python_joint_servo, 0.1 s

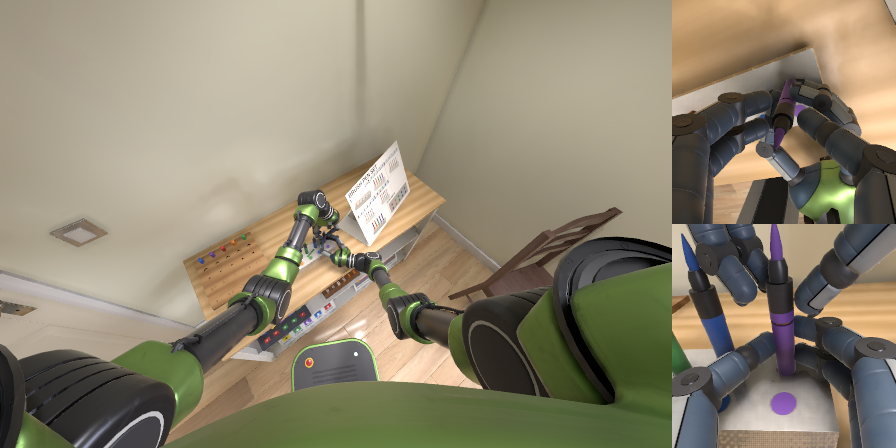R joints -2 10 42 99 -72 -35, 587 -34 65, 85 52 -10, 53 -85 0, 8, tips 0 -12 144, 12 12 146, -12 13 146. L joints -24 27 64 27 -78 113, 589 -35 111, 1 17 -99, 3 -99 -17, 19, tips 0 19 145, 12 -17 146, -12 -18 146. Torso joints 747. Base. Camera 104 -11 939, 53 -8 -84, -15 -99 0
right.servo_j([-0.030, 0.180, 0.734, 1.725, -1.250, -0.611])
right.gripper.move(0.008)
right.move_thumb(0.000, -0.012, 0.144)
right.move_index(0.012, 0.012, 0.146)
right.move_middle(-0.012, 0.013, 0.146)
left.servo_j([-0.419, 0.480, 1.116, 0.478, -1.362, 1.964])
left.gripper.move(0.019)
left.move_thumb(0.000, 0.019, 0.145)
left.move_index(0.012, -0.017, 0.146)
left.move_middle(-0.012, -0.018, 0.146)
torso.move(0.747)
base.move(0.000, 0.000, 0.000)

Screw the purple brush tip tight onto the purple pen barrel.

right.servo_j([-0.028, 0.177, 0.737, 1.725, -1.252, -0.612])
right.gripper.move(0.000)
right.move_thumb(0.000, 0.008, 0.135)
right.move_index(0.012, -0.008, 0.135)
right.move_middle(-0.012, -0.007, 0.136)
left.servo_j([-0.451, 0.417, 1.212, 0.248, -1.129, 2.579])
left.gripper.move(0.011)
left.move_thumb(0.000, 0.015, 0.145)
left.move_index(0.012, -0.012, 0.146)
left.move_middle(-0.012, -0.014, 0.146)
